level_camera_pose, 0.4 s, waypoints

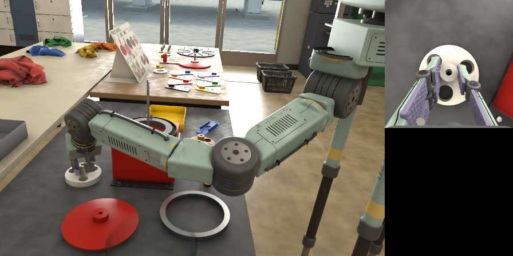R -293 509 805, -24 84 49, 89 0 45, 25. Base. Camera 554, 2 42 91, 100 -6 0
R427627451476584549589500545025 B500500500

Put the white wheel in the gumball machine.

R427623451476584549589500545000
